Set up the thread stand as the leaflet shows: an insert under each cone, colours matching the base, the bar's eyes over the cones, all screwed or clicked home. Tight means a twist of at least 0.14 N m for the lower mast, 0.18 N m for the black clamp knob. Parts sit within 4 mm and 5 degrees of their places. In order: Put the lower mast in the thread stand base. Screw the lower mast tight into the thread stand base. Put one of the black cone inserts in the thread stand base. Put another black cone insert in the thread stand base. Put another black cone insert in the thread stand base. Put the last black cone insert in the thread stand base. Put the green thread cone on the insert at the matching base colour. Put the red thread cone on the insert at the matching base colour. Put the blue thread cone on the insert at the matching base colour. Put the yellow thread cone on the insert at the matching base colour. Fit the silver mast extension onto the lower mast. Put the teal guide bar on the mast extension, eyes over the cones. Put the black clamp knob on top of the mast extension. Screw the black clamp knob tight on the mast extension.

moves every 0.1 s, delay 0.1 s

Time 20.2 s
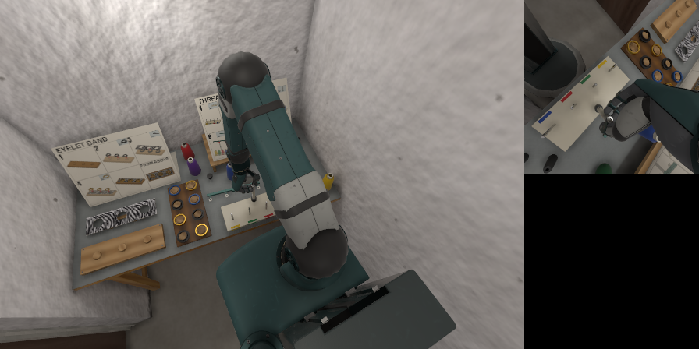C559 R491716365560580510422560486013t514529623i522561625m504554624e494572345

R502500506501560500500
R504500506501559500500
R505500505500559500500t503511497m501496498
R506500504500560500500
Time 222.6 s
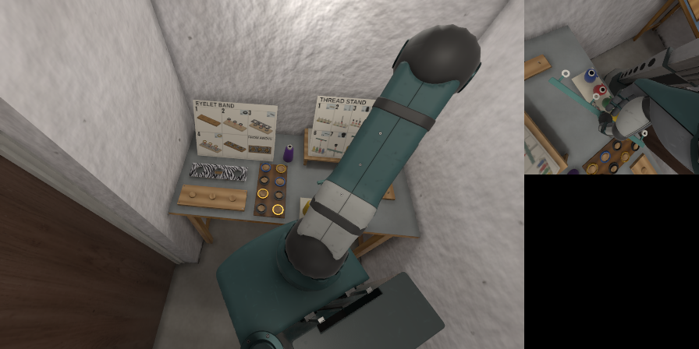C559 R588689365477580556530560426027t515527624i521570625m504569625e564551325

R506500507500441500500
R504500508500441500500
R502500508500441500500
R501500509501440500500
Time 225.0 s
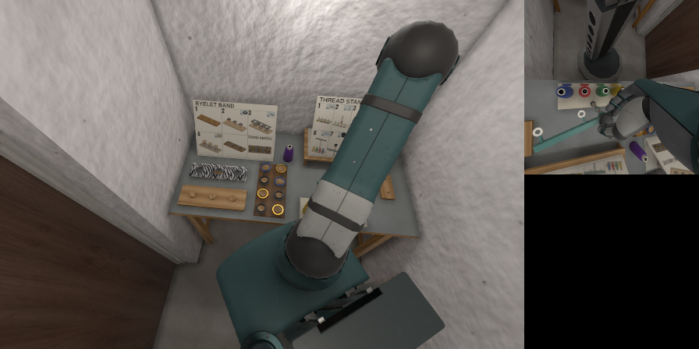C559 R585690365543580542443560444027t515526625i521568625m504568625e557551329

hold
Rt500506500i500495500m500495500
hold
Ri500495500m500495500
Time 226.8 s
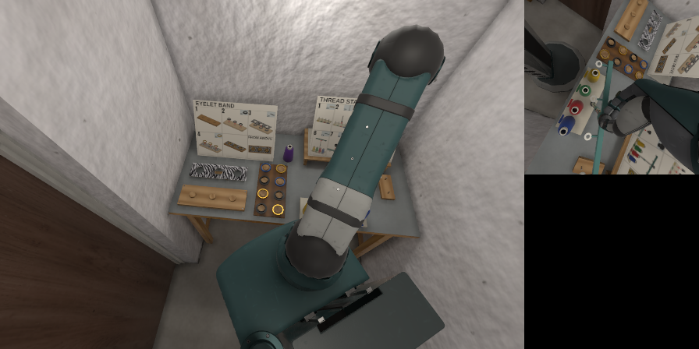C559 R585690368550580467433560544011t515535624i522561625m504561625e558556335

R509501505500560500500
R510501503500560500500
R510501500500560500500
R510501498500560500500
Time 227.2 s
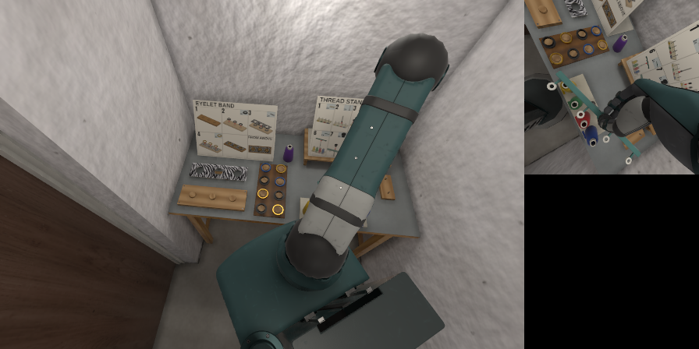C559 R586690369506580440492560579011t515535624i522561625m504561625e563559334

R509501496500560500500
R508501494500560500500
R507501492500560500500
R506501491500560500500
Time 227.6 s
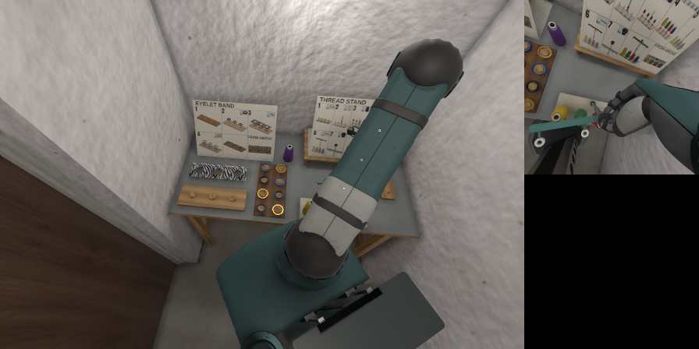C559 R588690369457580457557561556011t515535624i522560625m504560625e567558331

R503501490500560500500t501505499m500499500
R501501489500560500500
R498501489500560500500
R496501489500560500500
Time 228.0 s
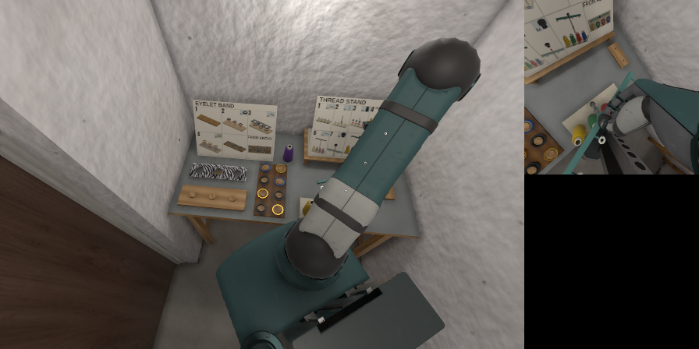C559 R589690367440580507579560491008t515536624i521559624m504560625e567555327

R494502490500560500500
R492502492500560501500
R491502494499560501500
R489502496499560501500
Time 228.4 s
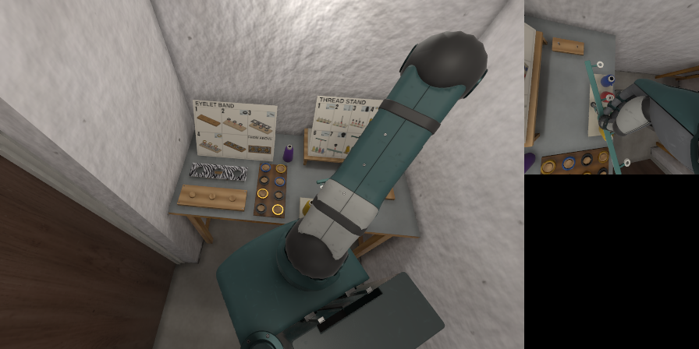C559 R588690366468580551543560433008t515536624i521558624m504561625e564551325

R489502498500559500500
R489502500500556500500m500497499
R493502501499535500500
R496502501499513501500
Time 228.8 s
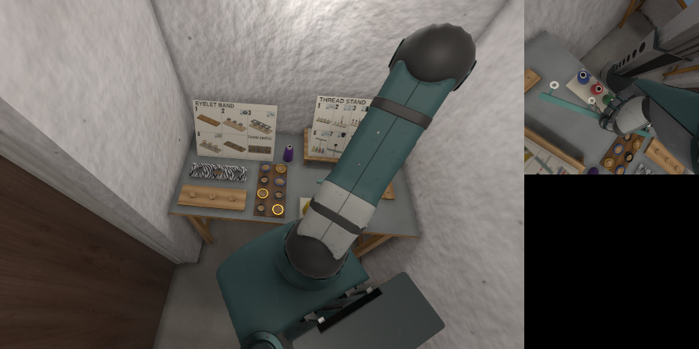C559 R586690365516579559480561423009t515536624i521558624m504561625e560550327

hold
hold
R499500501i500499500m500498500
R499498501t500501500i500499500m500499500
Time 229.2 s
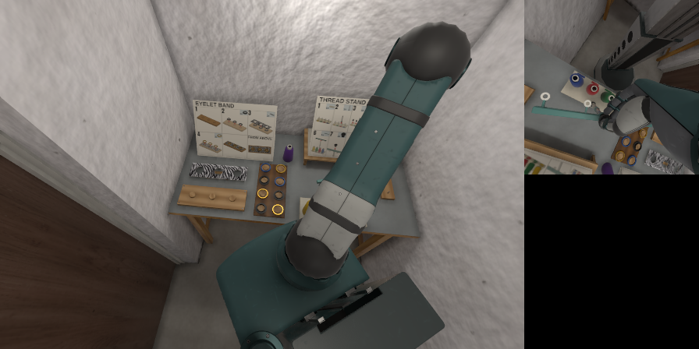C559 R586690365518580557475560424009t515536624i521558624m504561625e560550327

Rt500499500i500501500m500501500
R500500501501496500500t500495500i500503499m500503499
R502500501503480497500t500493500i500505499m500505499
R505500500506462494500t500489500i500510500m500510500
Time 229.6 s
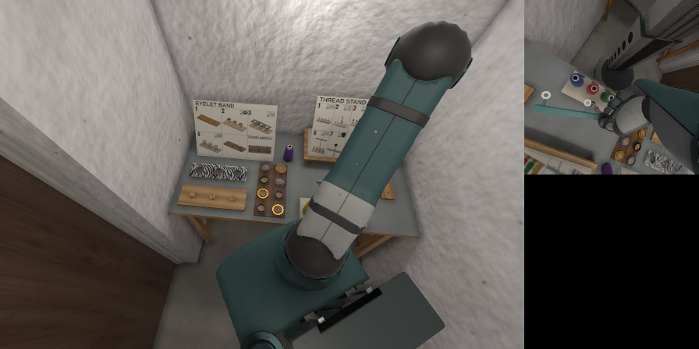C559 R586689365515579559481561423013t515534624i522561624m504563625e560550326

R507500500506451491500i499511501
R506501501504447489500i499510501m500504500
R505501503503447487500i499502500
R504500504502448485500i500498500m500498500
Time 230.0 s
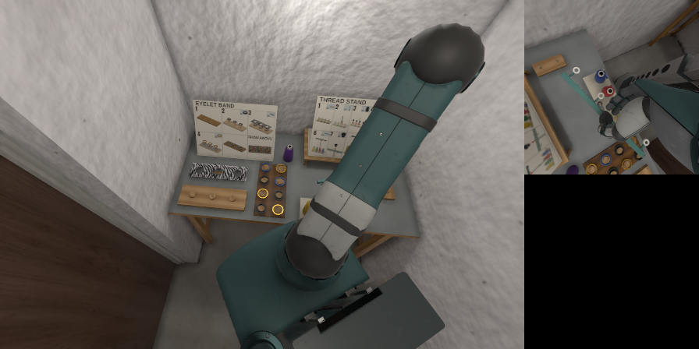C559 R587689366479575563543565437032t515525624i521573625m504571625e563550324

R503499505500448484500
R501499505499448483500t500499501
R500499505498448481500
R498499505497449480500
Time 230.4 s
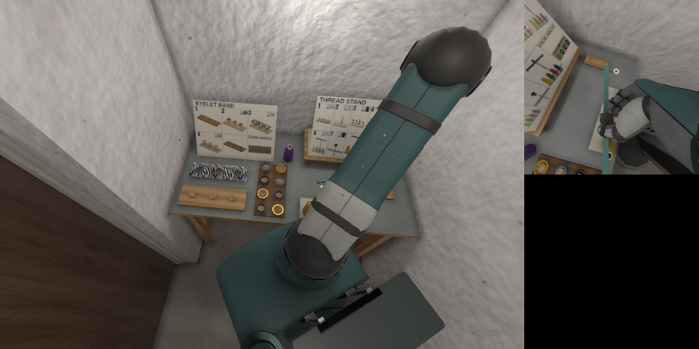C559 R588689367459582541585551483030t515524624i521570625m504570625e564550323

R496498505495450479500
R495499505494451478500
R494500504494451477500
R494501504493452476500
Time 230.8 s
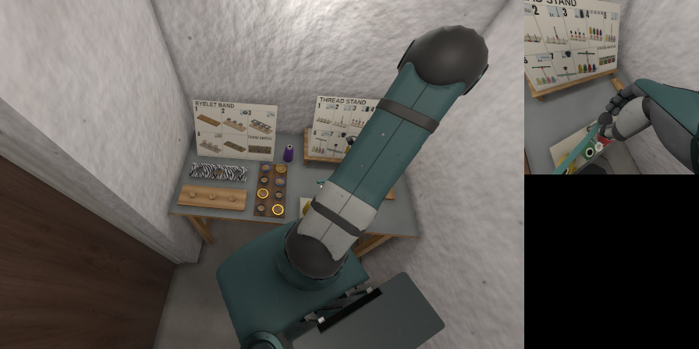C559 R587689367473596502580521556031t515524625i521570625m504570625e563550324

R493501503493454476500
R492502502493456475500
R493503501493459475500
R494504500494465478500t500506499i500497500m500496500
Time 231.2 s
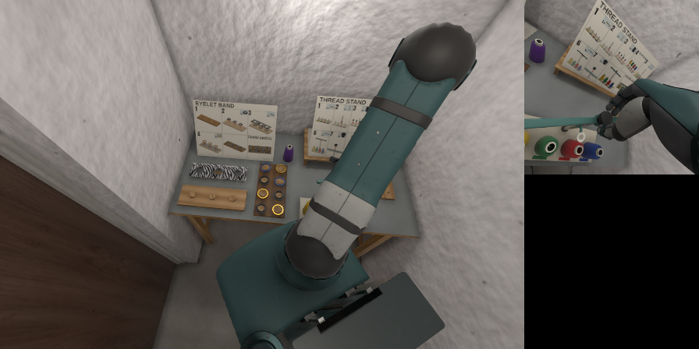C559 R586690368515598487531507595031t515524625i521570625m504570625e560551327

R496502500496479487500
Ri500497500m500495500
Rt500499500i500497500m500495500
R500500500i500497500m500495500
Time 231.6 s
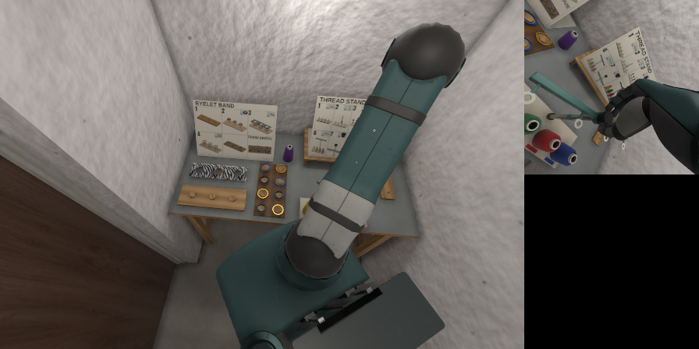C559 R586690368534593489508509599024t515527624i521567625m504565625e559551329

Ri500496500m500495500
R500500500500500500500i500496500m500501500
Rt500502500i500501500m500499500
Rt501513497i500495498m500496498
Rt502522494i499489496m501492497
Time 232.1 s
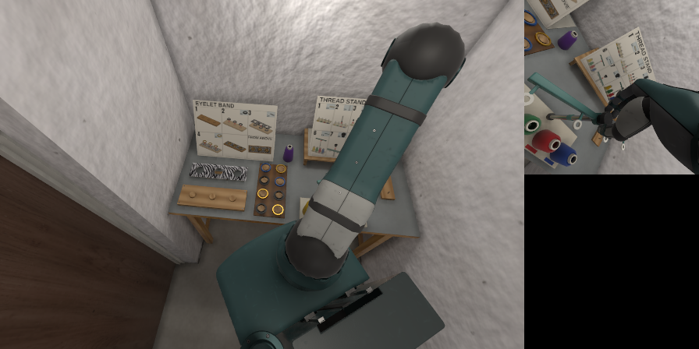C559 R586690368534593489508509599023t515525625i521565625m504563626e559551329

R500500500501502501500i499487496
R501500500504510506500t501520494i499487496m501492497
R502499499507519511500m500492497
R503499499509524513500t503520494
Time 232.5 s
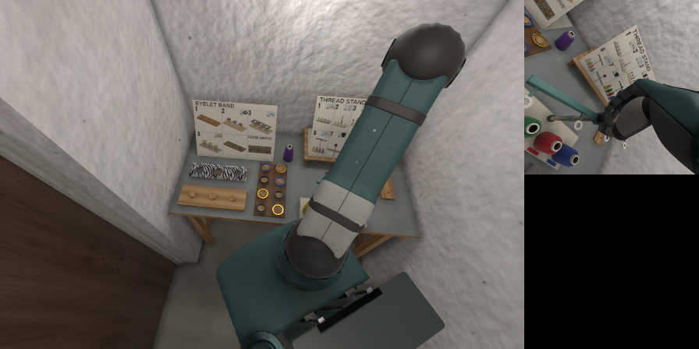C559 R586691368527596489517506598019t514528624i521563625m504562625e560551328

R504499499509524514500t505522493m500491497
R504499499509524514500t506525491i500486495m500490496
R504500499510524513500t506527490i499484495m501489496
R503500498510524513500t507528489i499483494m501489495
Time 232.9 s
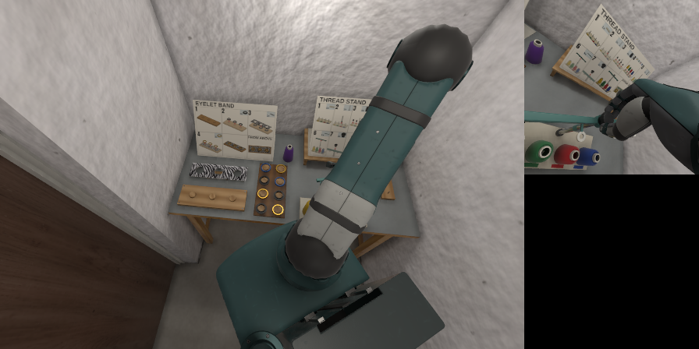C559 R586690368504600497551500586018t513529624i522563625m504562625e562552327

R503500498509523513500
R502500499506514508500
R501500499502505503500t506521493i499488495m500491497
Rt502508499i499496499m500497500
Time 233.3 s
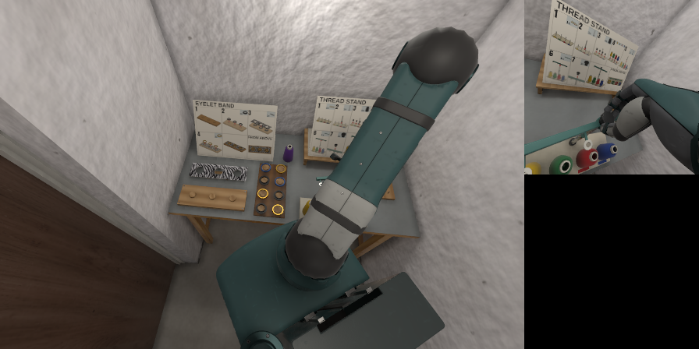C559 R586690367491599508571501570018t512529624i522562625m504562625e563552326

Rt500499500i500501500m500501500
Rt500497500i500503500m500503500
Rt500496500i500505500m500505500
Rt502496500i499506500m500507500
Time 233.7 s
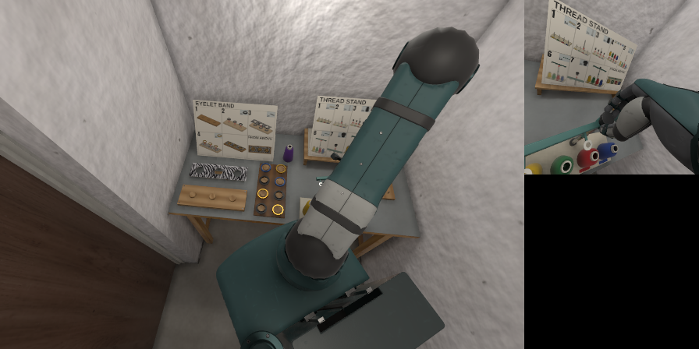C559 R587690367491599508571501570023t512526624i522565625m504564625e563552326

Rt503497500
Rt503499500m500503500
hold
Rt501501500
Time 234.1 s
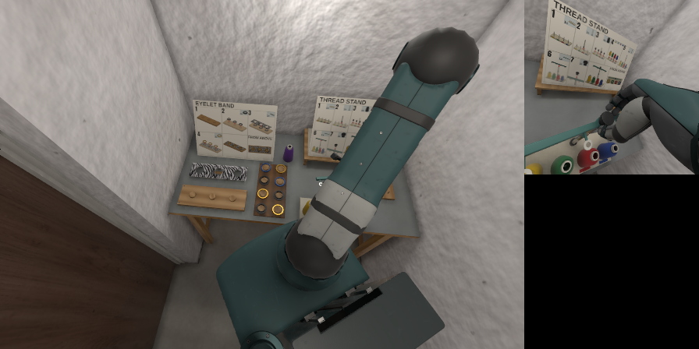C559 R587690367490599508572501570031t515523624i521570625m504570625e563552326

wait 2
R498500502492480489500
R495500503484460478500
R493501502482452473500
R493502501483454474500t500504500i500495500m500495500
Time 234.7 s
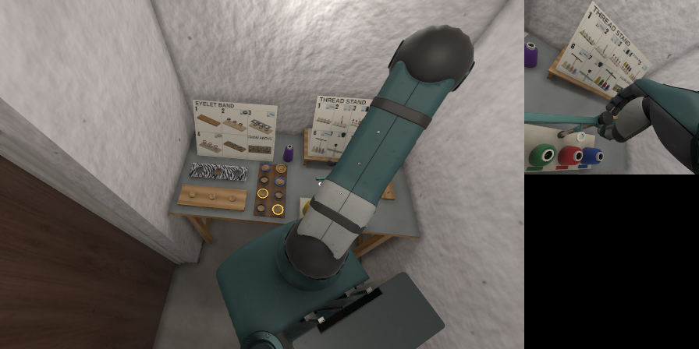C559 R586690367518598492532502595031t515524624i521570625m504570625e561551328

R496501501489472484500
R499500501496490495500m500495500
Rt500503500i500495500m500495500
Rt500498500i501500500m500495500
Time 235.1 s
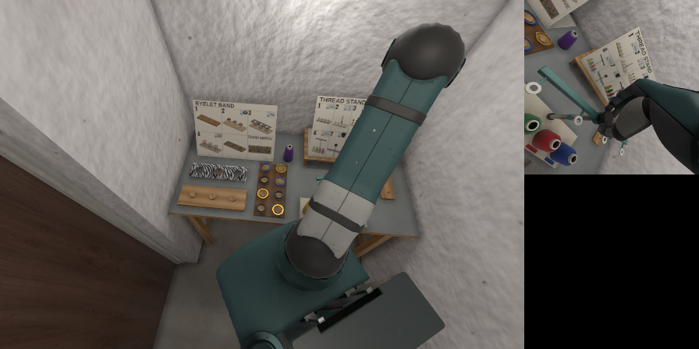C559 R586691368534593489508509599023t515527624i521566626m504564625e559551329

R499500500m500495500
Rt500501500i500498500m501500500
Rt501514497i499490497m501497498
Rt502522494i499485496m501494497
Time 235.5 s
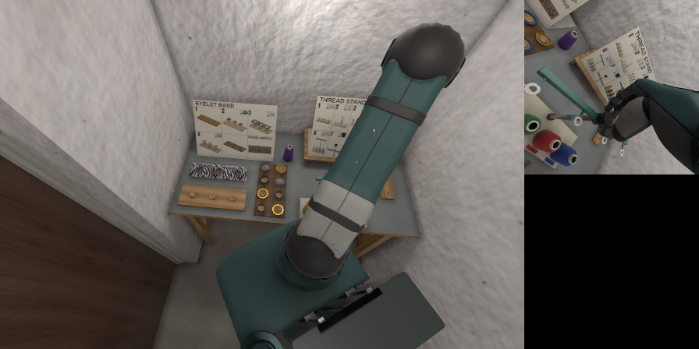C559 R586691368534593489508509599022t515526624i521565626m504562625e559551329

Rt501518495i499488496
R501500500501503502500t502520494i499486496m500493497
R503499500508520511500t502523492i499484494m500492496
R505498499515539521500m500492497
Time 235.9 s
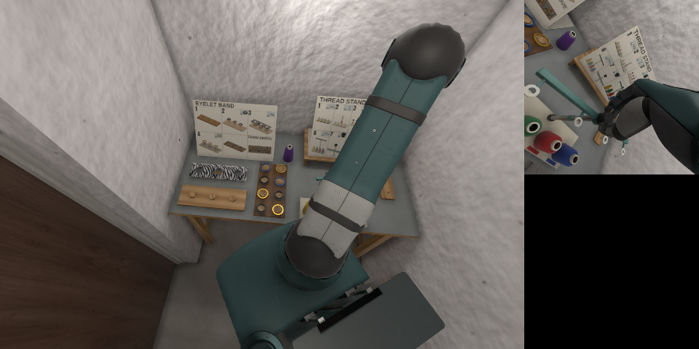C559 R586691368526596490520505598019t514528624i521563625m504562625e560551328

R507498497518547526500t504524492
R506499497517545525500t507525491i499485494m500491496
R504500498511528516500t510528490i498483494m500489496
R502500498504511505500t509523493i498487496m501491497
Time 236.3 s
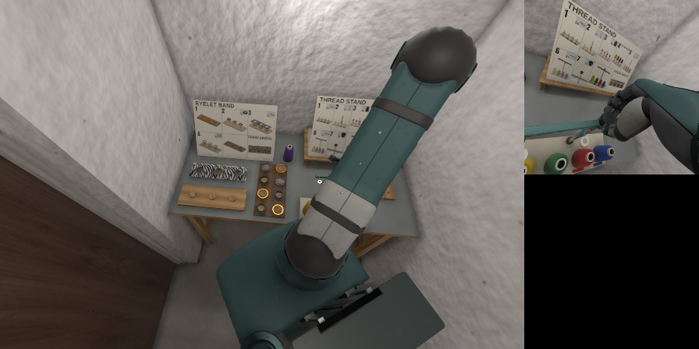C559 R586690368491599507570501571017t508529623i522561625m503563625e563552327

R501500499501502501500t504507499i499496499m501497500
Rt501498500i500501500m501501500
Rt501496500i500503500m500503500
Rt501495500i500505500m500505500
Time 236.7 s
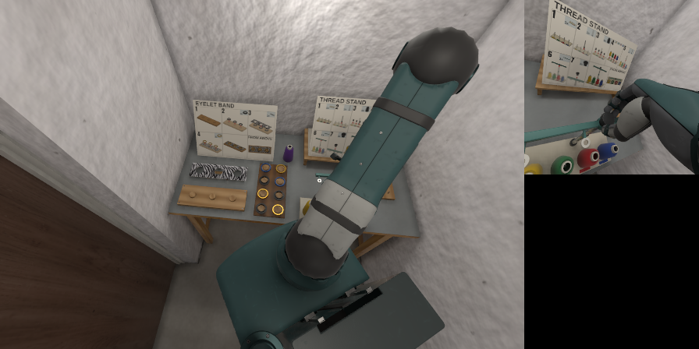C559 R587690367491599508571501570022t508526623i522564625m504564625e563552326

hold
Rt500498500
Rt503500501i500502500m500502500
Rt504500501i499502500m500502500
Rt505500501
